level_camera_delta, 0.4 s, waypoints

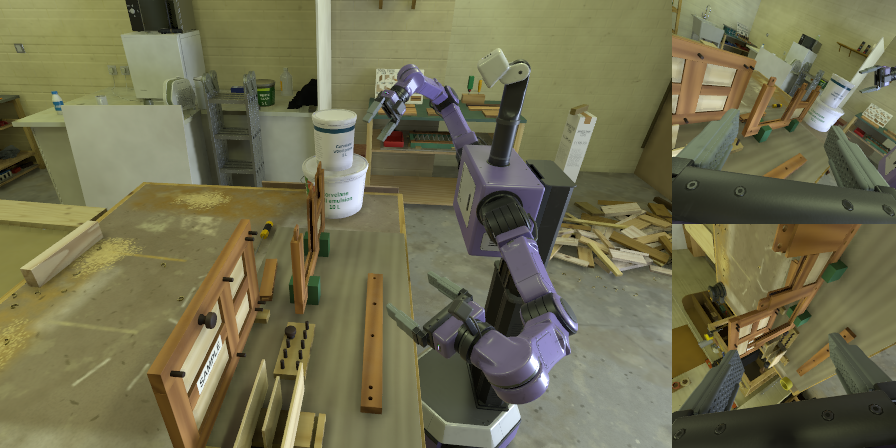R 130 403 1303, -58 67 -46, 53 74 41, 94. L 145 490 566, -55 4 83, 79 -28 54, 94. Base. Camera 866, 0 51 86, 100 0 0

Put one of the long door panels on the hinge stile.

R491503501500500499501 L492502502500500500500 B538500491
